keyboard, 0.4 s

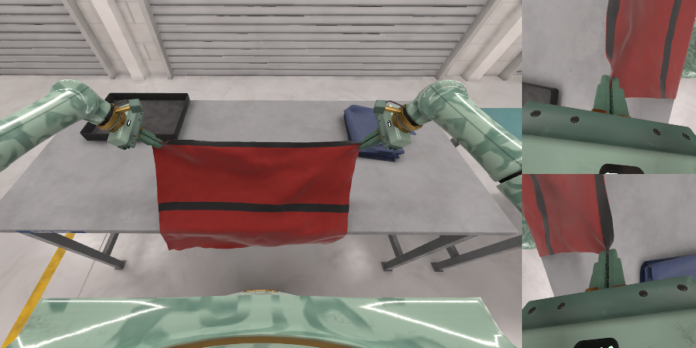R 319 458 441, -34 91 24, -1 -25 97, 3. L -322 458 446, 42 88 23, -5 27 -96, 2. Base. Head 0 54. Camera 1493, 0 81 58, 100 0 0

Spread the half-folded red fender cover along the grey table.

R> x3 L> x2 B 39 1 -0.1
